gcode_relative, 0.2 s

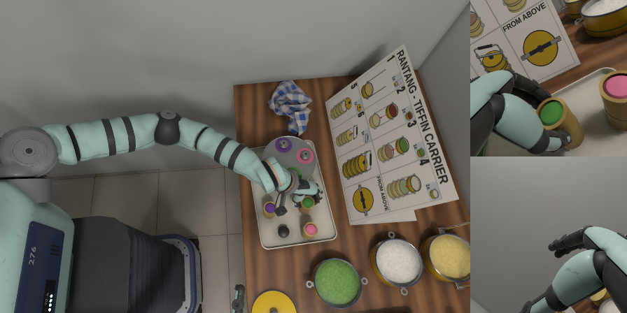R 521 -83 1268, 54 84 10, 84 -55 5, 81, tips 13 -10 103, 18 89 104, 3 90 105. L 670 145 858, 6 -27 -96, -98 -19 0, 32, tips 13 -18 104, 18 -63 106, 3 -62 105. Base. Camera 504 -42 1707, -2 39 -92, 99 -9 -7

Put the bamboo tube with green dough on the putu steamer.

T2 G91 G1 X0.2 Y0.1 Z2.0 A0.0 B0.0 C0.0 S16.1
T2 M100 (thumb) 0.3 -1.8 -0.3
T2 M100 (index) 0.0 1.0 -0.6
T2 M100 (middle) 0.0 1.5 -0.3
